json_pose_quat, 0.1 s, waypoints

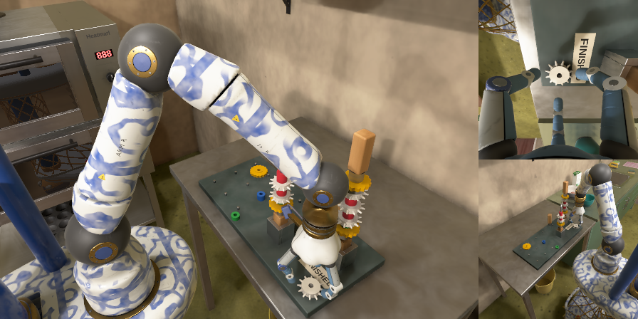R 401 -215 71, 0 1 -100, 86 -50 -1, 64, tips 0 -40 146, 35 20 146, -35 20 146. Base. Camera 94 -488 661, 40 71 -58, 85 -52 -5
{"arm": {"position": [0.401, -0.215, 0.071], "rotation": [0.003, -0.867, -0.498, 0.000], "gripper": 0.064, "thumb": [0.000, -0.040, 0.146], "index": [0.035, 0.020, 0.146], "middle": [-0.035, 0.020, 0.146]}, "base": [0.000, 0.000, 0.000]}

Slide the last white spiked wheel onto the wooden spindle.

{"arm": {"position": [0.401, -0.215, 0.051], "index": [0.034, 0.020, 0.146]}, "base": [0.001, 0.000, 0.001]}
